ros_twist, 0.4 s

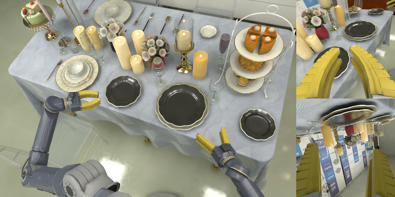R 555 69 152, 42 86 -28, -82 49 29, 110. L 326 637 222, 82 -46 -33, -50 -86 -6, 21. Camera 166 -79 1278, 27 41 -87, 66 -74 -14

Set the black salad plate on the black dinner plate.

right_twist: {linear: {x: -0.048, y: 0.108, z: -0.029}, angular: {x: -0.70, y: -1.31, z: 0.57}}
right_gripper: {position: 0.110}
left_twist: {linear: {x: 0.059, y: -0.003, z: -0.049}, angular: {x: 0.11, y: 0.12, z: -0.20}}
left_gripper: {position: 0.020}
